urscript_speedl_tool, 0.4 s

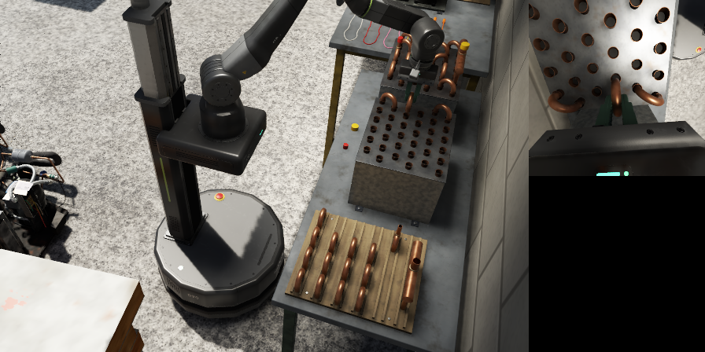R 469 1000 1274, 0 100 0, -94 0 34, 14. Base. Camera 1254, 0 73 68, 100 0 0

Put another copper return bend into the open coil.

speedl(in_tool([0.003, 0.000, 0.002, 0.00, 0.00, 0.00]), a=5)
rq_move(255)
set_base([0.000, 0.000, 0.000])
